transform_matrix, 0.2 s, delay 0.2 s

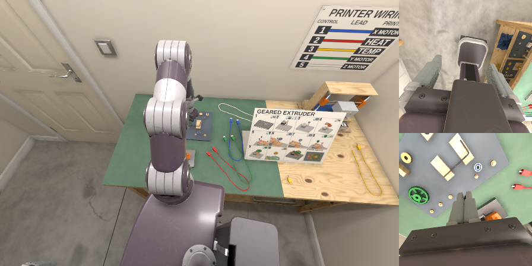R 106 -568 972, -1 -1 -100, -92 39 0, 5. L 387 145 1072, 0 0 -100, 0 -100 0, 94. Base. Head -79 58. Camera -46 -70 1704, 10 -52 -85, -98 -18 0
right matrix: -0.394 -0.919 -0.006 0.106 -0.919 0.394 -0.009 -0.568 0.010 0.002 -1.000 0.972; gripper: 0.005
left matrix: 1.000 0.000 -0.002 0.387 0.000 -1.000 0.001 0.145 -0.002 -0.001 -1.000 1.072; gripper: 0.094
base: 0.000 0.000 0.000
head: -1.386 1.015

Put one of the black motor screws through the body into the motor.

right matrix: 0.072 -0.997 -0.001 0.133 -0.997 -0.072 0.005 -0.457 -0.005 0.000 -1.000 0.990; gripper: 0.000
left matrix: 1.000 0.000 -0.002 0.387 0.000 -1.000 0.000 0.145 -0.002 0.000 -1.000 1.072
